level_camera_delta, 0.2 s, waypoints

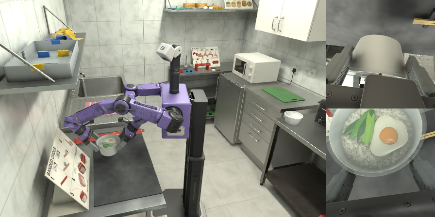R -264 839 1208, -64 77 -10, -15 0 99, 94. L -390 839 1192, 65 76 6, -10 0 100, 94. Base. Camera 986, 0 44 90, 100 -1 0

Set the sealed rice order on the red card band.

R496499500499499501500 L503500501500501499500 B499500490
